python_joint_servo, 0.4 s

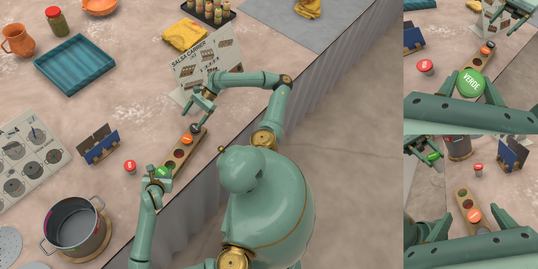R joints 90 98 -57 125 148 -68 161, 464 -308 184, 38 67 -64, 87 -50 0, 85. L joints 91 31 -57 120 -119 76 -14, 497 -36 183, 17 -79 -59, -98 -21 0, 53. Torso joints 146. Base. Camera 179 468 1374, 16 -51 -85, -95 -30 0
right.servo_j([1.577, 1.713, -1.001, 2.176, 2.580, -1.194, 2.807])
right.gripper.move(0.085)
left.servo_j([1.595, 0.538, -0.994, 2.101, -2.083, 1.324, -0.250])
left.gripper.move(0.053)
torso.move(0.146)
base.move(0.000, 0.000, 0.000)

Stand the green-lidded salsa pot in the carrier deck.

left.servo_j([1.595, 0.445, -1.044, 2.032, -2.139, 1.298, -0.233])
left.gripper.move(0.044)
